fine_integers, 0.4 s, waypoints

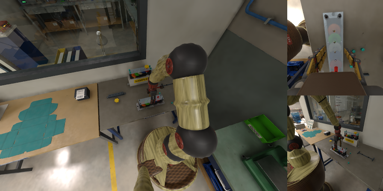R 469 -45 92, 0 0 -100, 100 -4 0, 70. Base. Camera 43 170 891, 51 -17 -84, -31 -95 0
46908,-4470,9210,-22623,-21772,34,7003,0,0,0

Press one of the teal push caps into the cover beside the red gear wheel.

49926,-9478,18229,-22619,-21768,59,3000,17,13,0
